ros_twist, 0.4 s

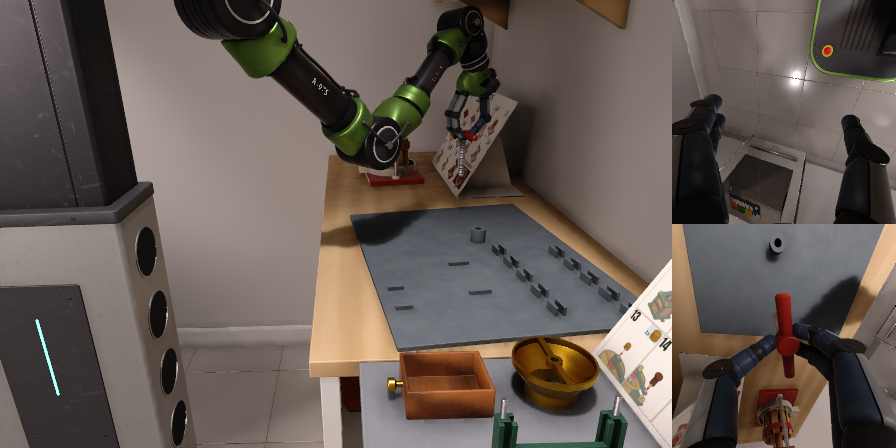R 459 -664 1106, -6 18 -98, -35 92 19, 14, tips 0 -16 144, 12 15 146, -12 15 146. L 190 219 797, 30 0 -95, -95 0 -30, 126, tips 0 75 145, 12 -74 147, -12 -74 147. Base. Camera -707 -382 1339, 93 2 -36, 1 -100 -4

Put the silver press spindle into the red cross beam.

right_twist: {linear: {x: -0.001, y: 0.001, z: 0.001}, angular: {x: 0.00, y: -0.01, z: 0.00}}
right_gripper: {position: 0.000}
right_thumb: {thumb_x: 0.000, thumb_y: 0.000, thumb_z: 0.000}
right_index: {index_x: 0.000, index_y: 0.000, index_z: 0.000}
right_middle: {middle_x: 0.000, middle_y: 0.000, middle_z: 0.000}
left_twist: {linear: {x: -0.001, y: 0.000, z: 0.000}, angular: {x: 0.00, y: -0.01, z: 0.00}}
left_gripper: {position: 0.126}
left_thumb: {thumb_x: 0.000, thumb_y: 0.000, thumb_z: 0.000}
left_index: {index_x: 0.000, index_y: 0.000, index_z: 0.000}
left_middle: {middle_x: 0.000, middle_y: 0.000, middle_z: 0.000}
cmd_vel: {linear: {x: 0.159, y: 0.013}, angular: {z: -0.003}}
